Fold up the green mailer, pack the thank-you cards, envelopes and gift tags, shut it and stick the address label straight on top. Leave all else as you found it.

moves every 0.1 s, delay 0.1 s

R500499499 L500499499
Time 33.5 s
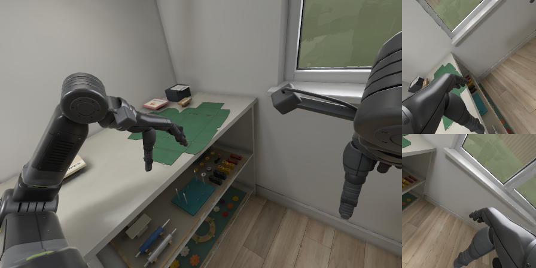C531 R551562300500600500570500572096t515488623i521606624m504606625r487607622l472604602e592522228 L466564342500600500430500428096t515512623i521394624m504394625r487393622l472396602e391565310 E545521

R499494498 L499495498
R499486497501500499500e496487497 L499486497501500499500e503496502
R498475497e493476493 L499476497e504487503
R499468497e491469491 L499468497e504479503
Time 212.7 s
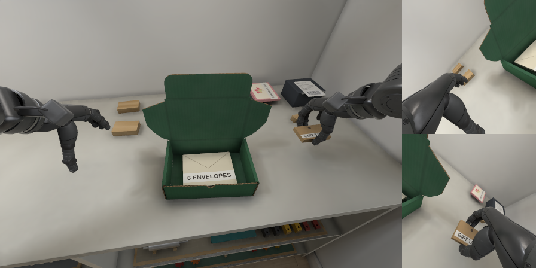C545 R573582333500600500488500599045t515515625i523575625m506575625r490543556l478542551e632550254 L435575321500600500486500401096t515518620i521389621m504388622r488388619l472391599e367543254 E500536

R466500467500503500500
R453501483e485496533
R444501495499501500500
R442501499499502500500
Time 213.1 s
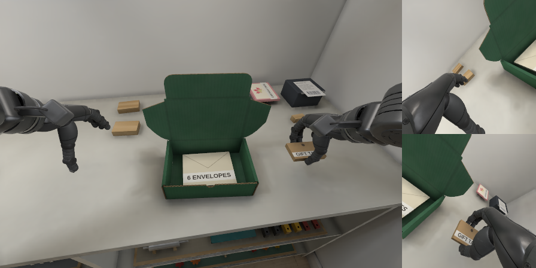C545 R561583323500600501491499600045t515515625i523575625m506575625r490543556l478542551e630550258 L435575321500600500486500401096t515518620i521389621m504388622r488388619l472391599e366543255 E500536

R444502499
R444501498
R445501497500501500500
R445501497e452495545
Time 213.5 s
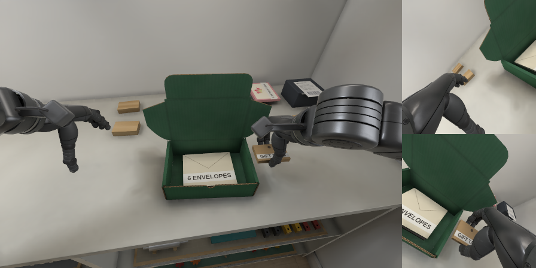C545 R539584322500600500493500600045t515515625i523575625m506575625r490543556l478542551e617549279 L435575321500600500486500401096t515518620i521389621m504388622r488388619l472391599e367543254 E500536

R445501497500502500500e449494541
R445501497e446494537
R444501497e443496532
R449501497500501501500e447497525
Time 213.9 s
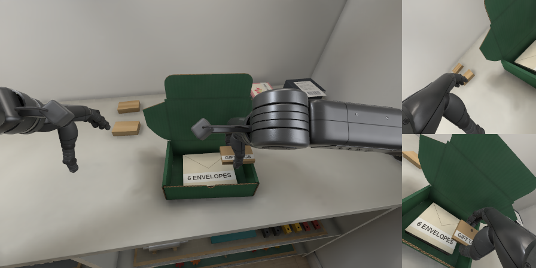C545 R518584322501600500495500600045t515515625i523575625m506575625r490543556l478542551e598547296 L435575321500600500486500401096t515518620i521389621m504388622r488388619l472391599e367543254 E500536

R466500498
R486500498
hold
hold
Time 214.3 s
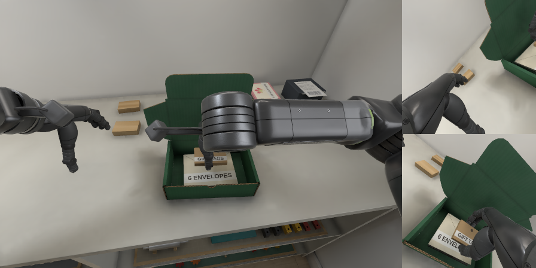C545 R504585321500600500497500600045t515515625i523575625m506575625r490543556l478542551e584547302 L436575321500600500486500401096t515518620i521389621m504388622r488388619l472391599e367542254 E500536

hold
hold
hold
R502499499
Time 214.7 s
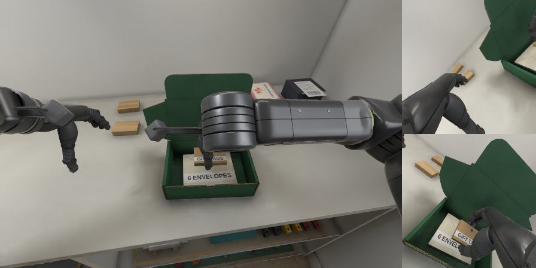C545 R504585321500600500496500600045t515515625i523575625m506575625r490543556l478542551e583547302 L436575321500600500486500401096t515518620i521389621m504388622r488388619l472391599e367543254 E500536

hold
hold
hold
R501515500
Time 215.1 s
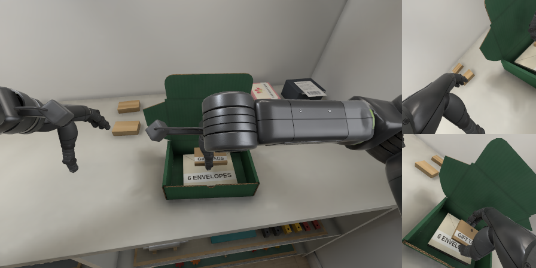C545 R504585321500600500496500600045t515515625i523575625m506575625r490543556l478542551e584547302 L436575321500600500486500401096t515518620i521389621m504388622r488388619l472391599e367543254 E500536

R501529501
R501538501
R501534501
R501526499
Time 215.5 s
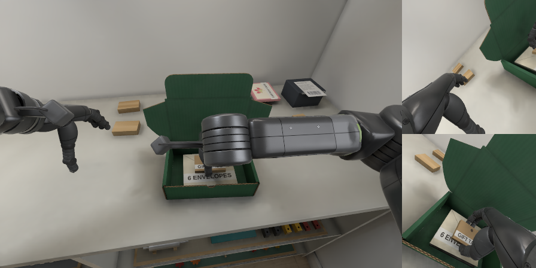C545 R504595322500600500496500600045t515515625i523575625m506575625r490543556l478542551e584552302 L436575321500600500486500401096t515518620i521389621m504388622r488388619l472391599e367543254 E500536

R501517499
R501507499
hold
hold
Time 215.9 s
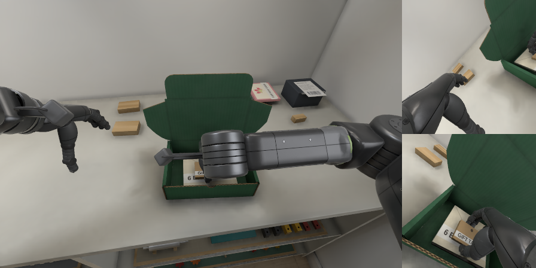C545 R504601322500600500496500600045t515515625i523575625m506575625r490543556l478542551e585557302 L436575321500600500486500401096t515518620i521389621m504388622r488388619l472391599e367543254 E500536

hold
R501499499
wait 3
Rt500507499i500497500m500496499
R501500499t500501500i500499500m500499500
R501501499t500499500i500501500m500501500
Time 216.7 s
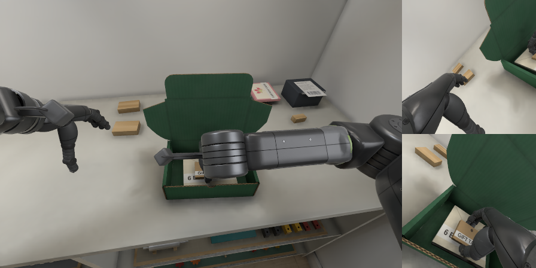C545 R504601322500600500496500600046t515514624i524575625m506575625r490543556l478542551e585557302 L436575321500600500486500401096t515518620i521389621m504388622r488388619l472391599e367543254 E500536

Rt500499500i500502500m500502500
Rt500498500i500503500m500503500
Rt500497500i500503500m500503500
Rt500493500i500509500m500510500r500498502l500499502
Rt500491500i500511500m500512500r500499504l500499503
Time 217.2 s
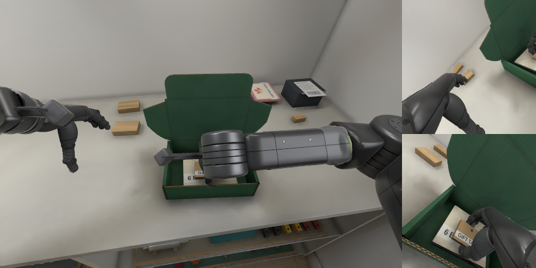C545 R504601322500600500496500600050t515512624i524578625m506577625r490543556l478542551e585557302 L436575321500600500486500401096t515518620i521389621m504388622r488388619l472391599e367543254 E500536

Rt500491500i500511500m500512500r500497505l501498506
Rt500496499m500508500r500499506l500499504
Rt500502500i500504500l500500502
Ri500501500r500501503l500500502
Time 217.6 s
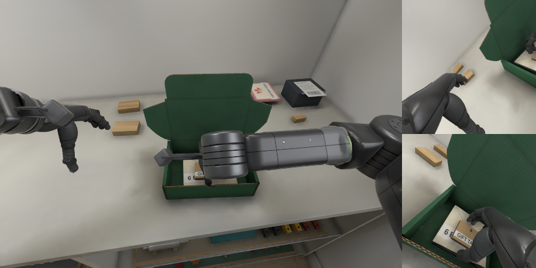C545 R504601322500600500496500600071t515503624i524590625m506589624r490540562l478540556e585557302 L436575321500600500486500401096t515518620i521389621m504388622r488388619l472391599e367543254 E500536

R501498500t500503500i500499500m500502501r500500502
R501492500i500498500r500500502
R501484499t500502500i500499500m500500501l501499502
R501473498t500507500i500496500m500495500r500500499l501499500
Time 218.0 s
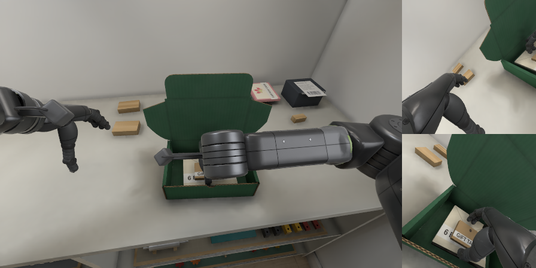C545 R504600322500600500496500600069t515507624i524589625m506591625r490540565l478540558e584556302 L436575321500600500486500401096t515518620i521389621m504388622r488388619l472391599e367543254 E500536

R501463496t500500501i500498500m500499500r500500501l501499501
R501453493t500498500i500498500m500497500l500500501e497466501
R501455491t500497500e498458499
R501471493e499468498
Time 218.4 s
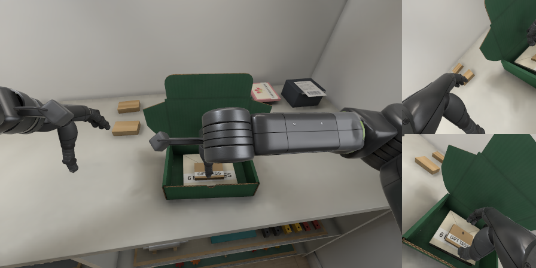C545 R504588321500600500496500600065t515508625i524587625m506589625r490540566l479539559e584549302 L436575321500600500486500401096t515518620i521389621m504388622r488388619l472391599e367543254 E500536

hold
R502499499
hold
hold
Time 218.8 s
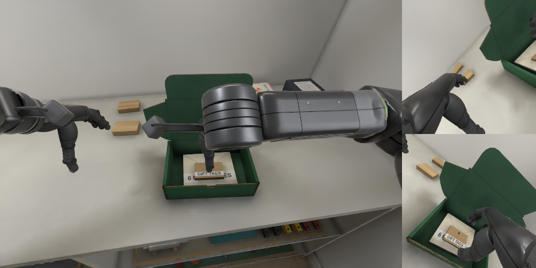C545 R504581319500600500496500600064t515507625i524587625m506587625r490540566l479539560e584541302 L436575321500600500486500401096t515518620i521389621m504388622r488388619l472391599e367543254 E500536

hold
B497499501
B488495503
B473489505
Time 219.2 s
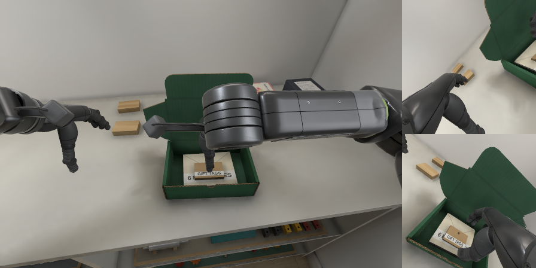C545 R504581319500600500496500600064t515507625i524587625m506587625r490540566l479539560e584541301 L436575321500600499486500401096t515518620i521389621m504388622r488388619l472391599e367542254 E500536

B459483508
R503497494501501500500 B451480510
B451480510
B458483508
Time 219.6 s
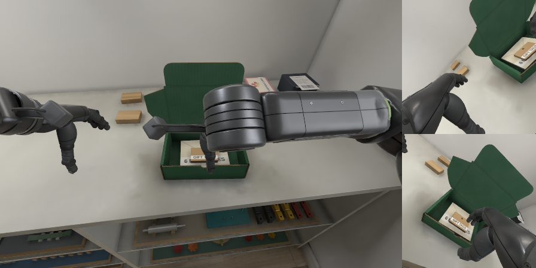C545 R505581318500600500497500600064t515507625i524587625m506587625r490540566l479539560e584541304 L436574320500600500486500401096t515518620i521389621m504388622r488388619l472391599e366542257 E500536

B472488506
hold
hold
hold
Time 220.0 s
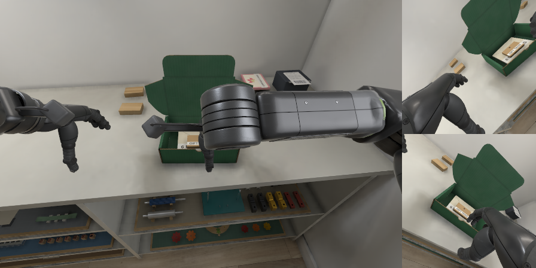C545 R504581320500600500497500600064t515507625i524587625m506587625r490540566l479539560e583542303 L435575322500600500486500401096t515518620i521389621m504388622r488388619l472391599e367543256 E500536

hold
hold
hold
hold
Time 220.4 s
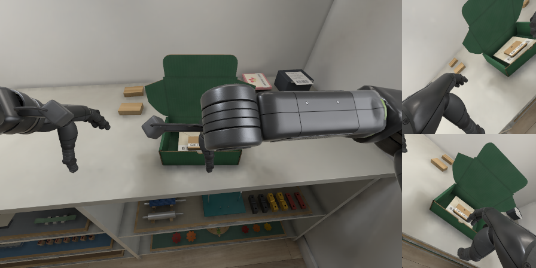C545 R504581319500600500497500600064t515507625i524587625m506587625r490540566l479539560e584541302 L436575321500600500486500401096t515518620i521389621m504388622r488388619l472391599e367543254 E500536

hold
hold
hold
hold
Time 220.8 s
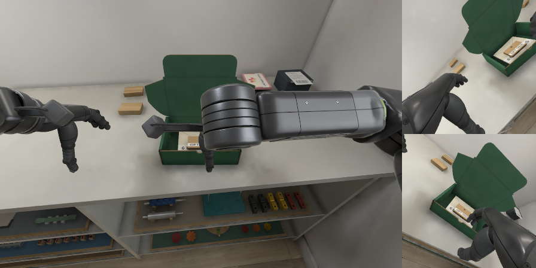C545 R504581319500600500497500600064t515507625i524587625m506587625r490540566l479539560e584541302 L435575321500600500486500401096t515518620i521389621m504388622r488388619l472391599e367543254 E500536

R503481510503500500500t500502500i500496500m500497500 L503498509502503499500t500497502i500505503m500504502r500504502l500504503
R504464521506501500500t500508500i500491500m500491500 L505497521504505497500t500492504i500510504m500509503r500510503l500508505
R505451530508501501500t500511500i500488500m500488500 L506497529505506496500t500488504i500513503m500512502r500512502l500510506
R505452529507501501500t500511500i500488500m500488500 L507498529506506496500t500488502i500510501m500511501r500510501
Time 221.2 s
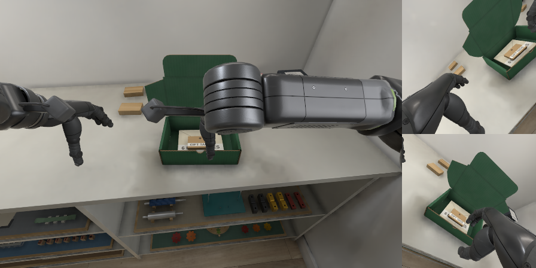C545 R505573325500600505498495600054t515512625i524580625m506581626r490540566l479539560e584539301 L437574326503600502482503402096t515513623i521396625m504394625r488395621l472397603e367543256 E500536

R505452529507501500500t500510500i500488500m500488500 L507498528506507496500t500491501i500509500m500511500r500511500
R505452529508501500500t500509500i500495500m500494500e498477495 L507497527506507496500i500511500m500513500r500512500l500502501
R504454530507501500500t500503500i500496500m500496500e498478495 L506496527506507496500t500493500i500513500m500512500r500512500
R504456532506501501500t500504500e494480496 L506497527506506495500t500488500i500513500m500512500r500512500
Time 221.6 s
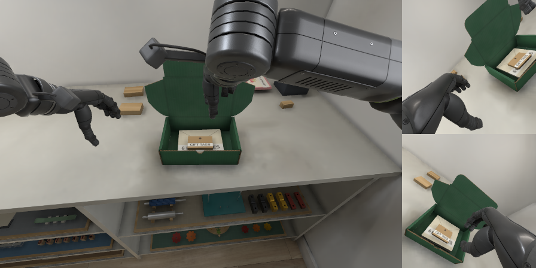C545 R507553338500599515499485599029t515524625i524568625m506568626r490540566l479539560e584528299 L439574339509599510473512405073t515500625i521413625m504412625r488412622l472402606e369544260 E500536

R502460537t500503499i500497500m500497499r500500499l500500499 L506498528506506495500t500489500i500512500m500512500r500512500
R501464541502500500500t500502500i500499500m500499500r499500500l501500500 L507498528506507496500t500489500i500512500m500512500r500512500
R501470545r499500500 L506497528506507496500t500489500i500512500m500512500r500512500
R501476544i500501500 L507497528506507496500t500490500i500512500m500512500r500512500l500492496
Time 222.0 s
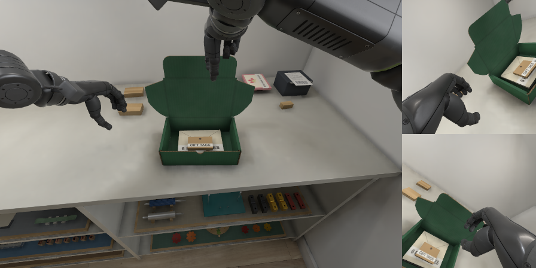C545 R507541352500599517500483599024t515527624i524566625m506566625r490540566l479539559e581524299 L442574349515598515466520408046t515488625i521427625m504425625r488425622l472403606e371545264 E500536

R501487541 L506497528505506496500t500490500i500512500m500512500r500512500
R501497536r501500500 L507497528505507496500t500490500i500505500m500507500r500505500
R501510524 L506497528506506496500t500490500i500504500m500505500r500505500e509502515
R501517511e500509503 L506497528506506496500t500489500m500503500
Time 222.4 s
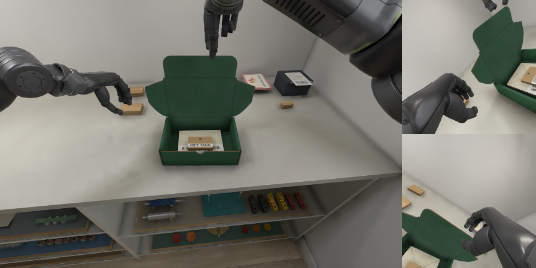C545 R507538368500599517499483599025t515527625i524567625m506567626r490540566l479539560e573524301 L444573362523595520459528413020t515473625i521439625m504438625r488438622l472395602e375547270 E500536

R501519502e505507501 L507497528506506496500t500498499i500503499l500501500
R501515499e505508501 L506497526505506496500t500495498i500505499m500503499
R501509498e503506501 L504498516504504497500t500497500i501500500m500501500l500504502
L502499506t500497500i501500500l500507504
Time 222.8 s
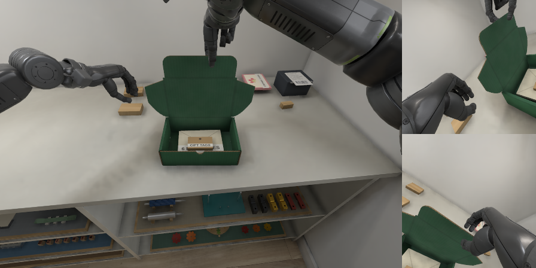C545 R507544369500598518499482598025t515527625i524567625m506567626r490540566l479539560e574527301 L447572371530592524454536419009t515467624i521443625m504442625r488440622l472397602e378549276 E500536

L501499500t500494498i500502499m500501499l500511506
Lt500501500i500499500m500499500l500499500
Lt500501500i499499500m501500500l500496498
Lt500497500i500501500m500501500l500499500
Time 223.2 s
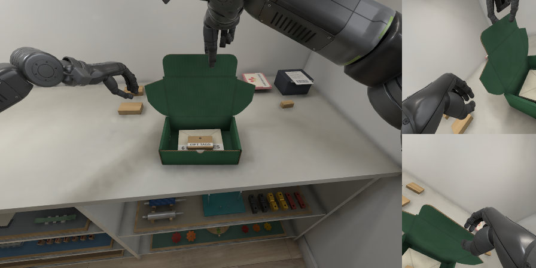C545 R507543368500598518499482598025t515527625i524567625m506567626r490540566l479539560e575526301 L447572372530592525454537419007t515464623i521443625m504441625r488440622l472402606e379549276 E500536

Lt501490497i499505498m500503499l501507503
L502499499t501490497i500506499m500503499l501513505
R502499499 L502499499i500504499l500515503
Ll500515501
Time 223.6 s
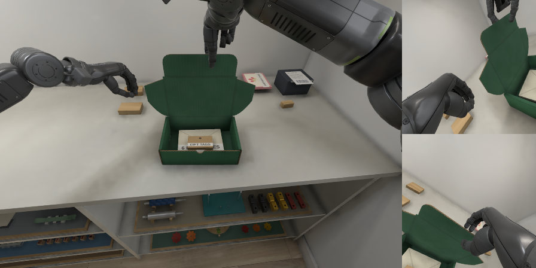C545 R507544369500598518500482598025t515527625i524567625m506567626r490540566l479539560e575526301 L447572372530592525454537419000t516457621i521446624m504444624r488440622l473412609e379549276 E500536

Lt499509503i500496501m500497501l500500499
R501499499 Lt499508503i500495501l499514500
Ll500515500
Rt500506500i500495500m500494500 Li500498501
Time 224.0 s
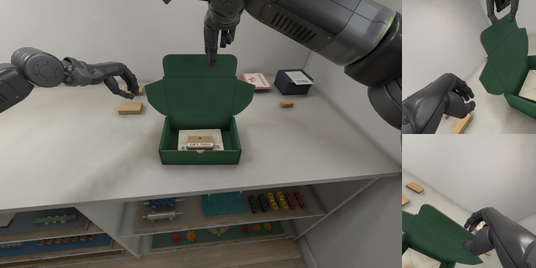C545 R507544369500598518499482598025t515527625i524567625m506567626r490540566l479539560e575526301 L447572372530592525454537419007t515464624i521442625m504442625r488440622l471426610e379549276 E500536

Ll501508499
Rt500506500i500495500m500494500
Rt500506500i500495500m500494500
Rt500505500i500495500m500494500
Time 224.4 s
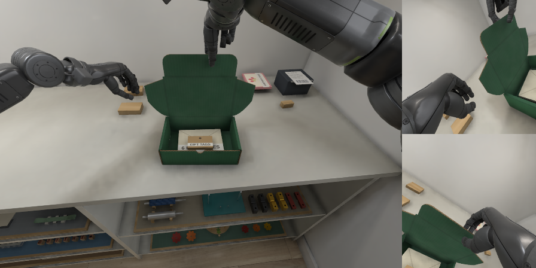C545 R507544369500598518499482598011t515534625i524561626m506559626r490540566l479539560e575526301 L447572372530592525454537419009t515465624i521441626m504442625r488440622l472438609e379549276 E500536

Rt500506500i500494500m500494500
Rt500506500i500494500m500494500
Rt500506500i500494500
Rt500508497i499496498m500496497
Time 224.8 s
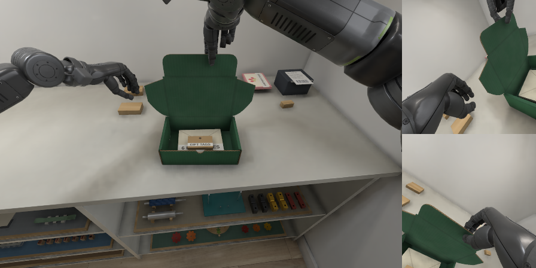C545 R507544369500598518499482598001t515538625i524555626m506554627r490540566l479539560e575526301 L447572372530592525454537419009t515465624i521441626m504442625r488440622l472438609e379549276 E500536

Rt502524489i497490495m499489493r500500497l500500498
Rt505537479i496484491m498482488
Rt506540476i496481490m498480487r500500497l500500497
Rt506538477r500500497
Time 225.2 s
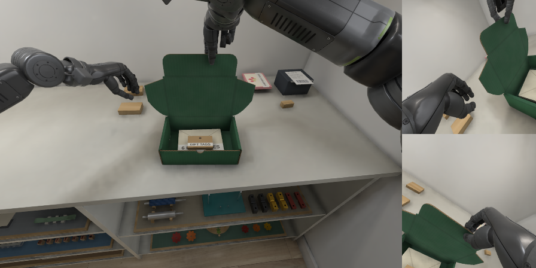C545 R507544369500598518499482598000t515541624i524553625m507553625r491540564l479539558e575526301 L447572372530592525454537419009t515465624i521441626m504442625r488440622l472438609e379549276 E500536

Rl501500497
R501499496505500501500r499500497
R501500491513500501500t506537478m498479487r499500497l500501498
R501502487519500500500l500500498
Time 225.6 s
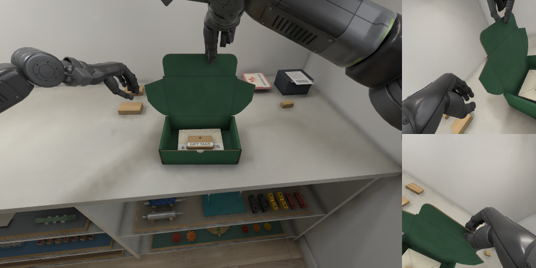C545 R507544368500598521499479598000t515542624i522554625m507553625r490540560l479539555e575526301 L447572372530592525454537419009t515465624i521441626m504442625r488440622l472438609e379549276 E500536

R501503486521500500500r500501497l500500498
R502505486521501500500
R502506487521501501500
R502508488521500500500r500501499l500501499
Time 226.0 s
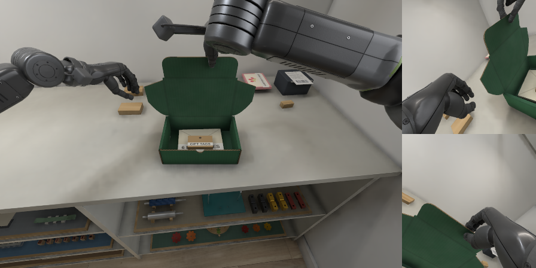C545 R507544364500588547500453588000t515542624i522554625m506554626r490541557l479540552e583530300 L447572372530592525454537419009t515465624i521441626m504442625r488440622l472438609e379549276 E500536

R502510489521500500500e509511499
R502512489521500500500
R501513490521501500500t506535480i496479490m499477486r500501499l500501499
R502515491520500500500
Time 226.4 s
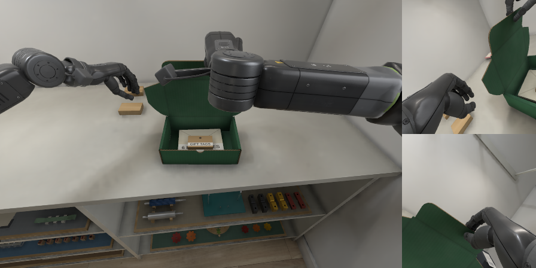C545 R507546361499571571500429571000t515544623i523556625m506555626r490542557l478541552e587533300 L447572372530592525454537419009t515465624i521441626m504442625r488440622l472438609e379549277 E500536

R501516493520500500500
R501518494520500500500t505534480m498476484r499501499e499518503
R501519495520501500500e495518504
R501519495520501499500e495518504
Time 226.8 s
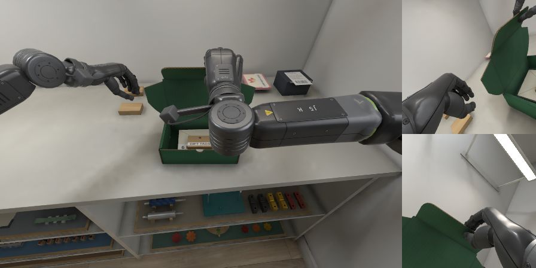C545 R507549358499548588500412548000t516544623i526555625m507555626r490543556l478541551e587540301 L447573372530592525454537419009t515465624i521441626m504441625r488440622l472438609e379549277 E500536

R501519496520500499500e492521505
R501518497521500499500e491520505
R501517497521500500500e489520505
R500516497521501500500e489525504
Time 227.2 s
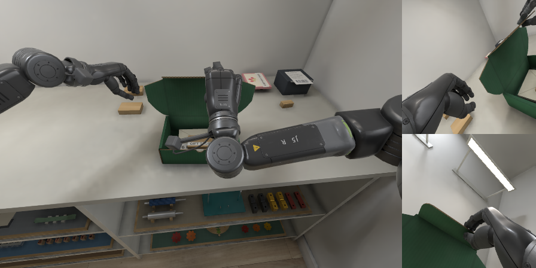C545 R507552356499522598500402522000t516543623i526554625m507554626r489543556l478541551e585546302 L447572372530592524454536419009t515465624i521441626m504441625r488440622l472438609e379549277 E500536

R500516498520501500500e493534501
R500514499516500499500e496534499
R501510500509500499500
hold
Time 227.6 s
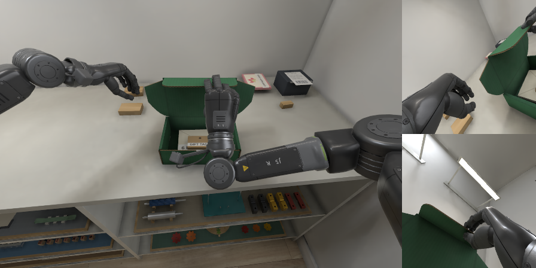C545 R507556355499497600500400497000t516543623i526554625m507554626r489543556l478541551e583557302 L447572372530592525454537419009t515465624i521441626m504441625r488440622l472438609e379549276 E500536

hold
hold
R501505498t504527486i494485493m498482490
R501507495t501510496i498495498m499494497e501512498
R501510494t500499500i501500500m501500500e502516497
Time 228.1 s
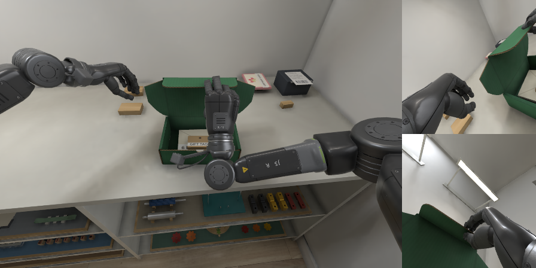C545 R507557355499496600500400496000t516543624i525554625m507554626r489543556l478541551e583559302 L447572372530592525454537419009t515465624i521441626m504441625r488440622l472438609e379549276 E500536

R502510494t501499500i502501500m501501500e502517497
R501510496t500498500i501501500m500501500e501515497
R501511498t500498500i500501499m500501499e500516497
R500512501t500494500i500503499m500504498r500499501l500499501e500516496
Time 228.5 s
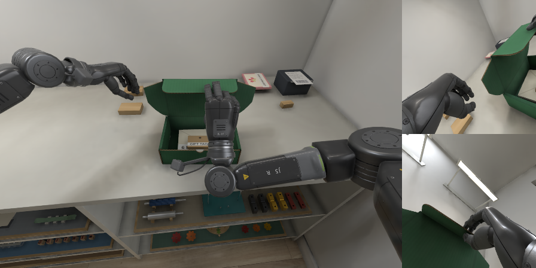C545 R507559352499496600500400496002t516541624i526558626m507558627r489543556l478541551e584564301 L447572372530592525454537419009t515465624i521441626m504441625r488440622l472438609e379549276 E500536

R501513504499501500500t500494500i499503499m499503498r500499502e500515497
R501512506497501500500t500495500i498502499r500498506l501498505e499511498
R501511508496500500500t499497501i497499499r500499504l501499504
R501507506m499497499
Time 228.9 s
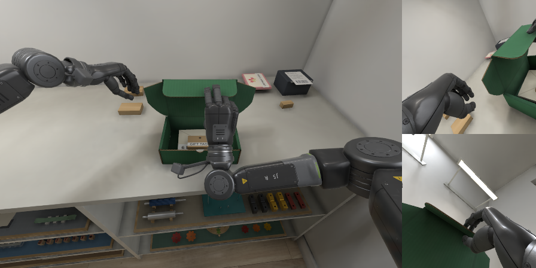C545 R507564353499497600500400497015t516535624i526565626m507565626r490541558l478540553e584569300 L447572372530592525454537419009t515465624i521441626m504441625r488440622l472438609e379549276 E500536

R501504504498501499500i498496499m499495498r501498503l500500502
Rt500499500r501498504
Ri499495499m500494498r500499503
Rm500494499r500500502l501500502
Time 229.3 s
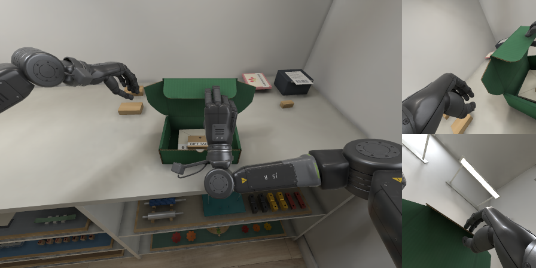C545 R507565354499499600500400499016t515533625i523564625m506565625r491539563l478539556e584570300 L447572372530592525454537419009t515465624i521441626m504441625r488440622l472438609e379549276 E500536

R502498499498501500500i499495500m500493499r500501501
R502492495495501500500i499495499r500501501
R502486492492501500500i500496499m500494498r500501501l500500502
R502483492490501500500
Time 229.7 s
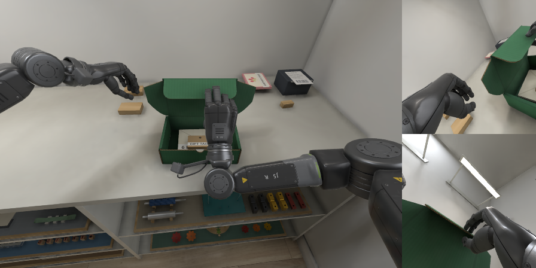C545 R507564353499502600500400502014t515532624i523561625m506561626r490540565l479539558e584569299 L447572372530592525454537419009t515465624i521441626m504441625r488440622l472438609e379549276 E500536

R502480494487501500500l500500501e504485501
R502479497483501499500e504481502
R501479495482501499500i501500500e503481502
R501481488483500500500i501502501m501499500e501485502
